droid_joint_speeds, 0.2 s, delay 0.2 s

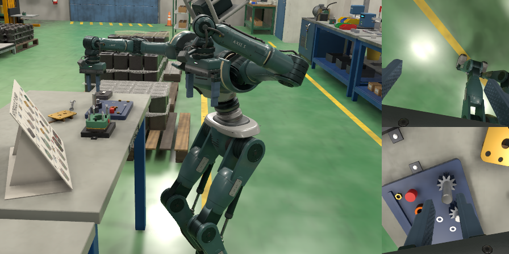R joints 78 71 -69 101 -92 99 -23, 438 -386 138, 1 1 -100, 80 -61 0, 29. L joints 149 80 -121 103 106 -115 31, 350 438 294, 0 1 -100, 12 -99 -1, 110. Torso joints 392. Base. Camera 970 1476 623, -46 -82 -33, -88 48 3

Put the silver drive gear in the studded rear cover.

[0.00, 0.01, 0.00, 0.01, 0.00, 0.00, 0.00, 0.74, 0.00, 0.00, 0.00, 0.00, 0.00, 0.00, 0.00, 0.00, 0.000, 0.000, 0.000, 0.00]
